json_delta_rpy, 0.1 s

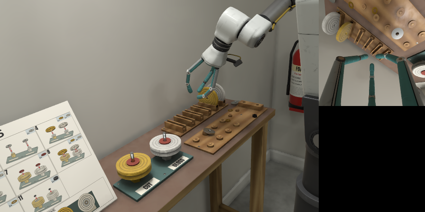R 513 -147 139, 50 7 -86, -21 98 -5, 28, tips 0 -20 199, 18 10 200, -18 11 200. Base. Camera -159 565 515, 72 -57 -39, -65 -75 -10

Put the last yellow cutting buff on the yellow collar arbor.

{"arm": {"position": {"x": 2.3, "y": -26.0, "z": -3.7}, "rotation": {"roll": 0.9, "pitch": -2.0, "yaw": -1.0}}}
